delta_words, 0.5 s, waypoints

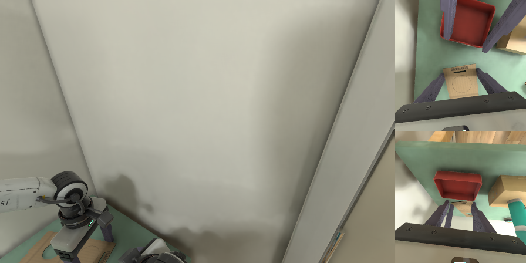R -193 513 256, -57 70 43, -61 0 -79, 69. L -281 558 303, 0 100 0, -18 0 -98, 99. Base. Camera 571, 0 47 89, 100 0 0

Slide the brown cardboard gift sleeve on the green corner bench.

R right 0 L right 27 up 1 away 13 cw 7 open 23
